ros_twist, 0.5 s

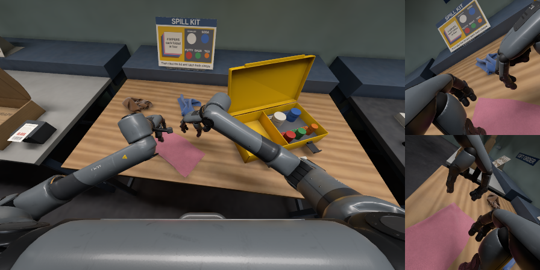R 504 52 138, -6 5 -100, 45 89 2, 52, tips 17 13 124, 27 81 125, 6 81 125, -13 40 67. L 475 182 169, 5 -4 -100, -99 -14 -5, 52, tips 16 -13 124, 27 -81 125, 6 -81 125, -13 -41 67. Base. Head 0 55. Camera 122 0 660, 57 0 -82, 0 -100 0

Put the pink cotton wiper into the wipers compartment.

right_twist: {linear: {x: 0.027, y: 0.109, z: -0.091}, angular: {x: 0.09, y: 0.06, z: 0.22}}
right_gripper: {position: 0.052}
right_thumb: {thumb_x: 0.000, thumb_y: 0.000, thumb_z: 0.000}
right_index: {index_x: 0.000, index_y: 0.000, index_z: 0.000}
right_middle: {middle_x: 0.000, middle_y: 0.000, middle_z: 0.000}
right_ring: {ring_x: 0.000, ring_y: 0.000, ring_z: 0.000}
left_twist: {linear: {x: -0.063, y: 0.024, z: -0.083}, angular: {x: -0.09, y: -0.07, z: 0.61}}
left_gripper: {position: 0.051}
left_thumb: {thumb_x: 0.000, thumb_y: 0.000, thumb_z: 0.000}
left_index: {index_x: 0.000, index_y: 0.000, index_z: 0.000}
left_middle: {middle_x: 0.000, middle_y: 0.000, middle_z: 0.000}
left_ring: {ring_x: 0.000, ring_y: 0.000, ring_z: 0.000}
cmd_vel: {linear: {x: 0.000, y: 0.000}, angular: {z: 0.000}}
head: {pan: 0.00, tilt: 0.00}
